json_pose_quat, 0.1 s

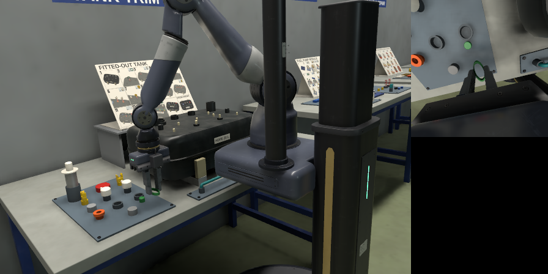R 258 330 58, 0 0 -100, 0 -100 0, 23. Base. Camera -521 791 447, 73 -64 -26, -67 -74 -7
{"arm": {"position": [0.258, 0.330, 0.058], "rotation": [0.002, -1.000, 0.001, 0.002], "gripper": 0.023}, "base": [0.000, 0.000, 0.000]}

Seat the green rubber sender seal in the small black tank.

{"arm": {"position": [0.263, 0.326, 0.108], "rotation": [0.002, -1.000, 0.001, 0.003], "gripper": 0.000}}
